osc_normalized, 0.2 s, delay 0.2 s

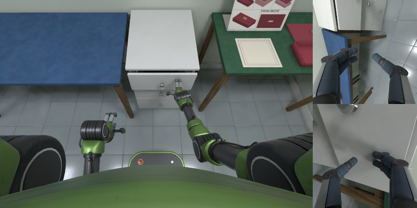R 651 -148 694, 93 0 -38, 38 0 93, 35, tips 0 -27 146, 12 26 147, -12 26 147. L 324 222 871, 69 0 -72, -72 1 -69, 35, tips 0 27 145, 12 -25 146, -12 -25 146. Base. Head 0 66. Camera 90 0 1610, 41 0 -91, 0 -100 0

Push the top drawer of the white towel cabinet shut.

[0.017, 0.002, 0.000, 0.000, 0.000, 0.000, 0.40, 0.000, 0.000, 0.000, 0.000, 0.000, 0.000, 0.000, 0.000, 0.000, 0.000, 0.000, 0.000, 0.000, 0.000, 0.000, 0.45, 0.000, 0.000, 0.000, 0.000, 0.000, 0.000, 0.000, 0.000, 0.000, 0.000, 0.000, 0.000, 0.000, 0.000]
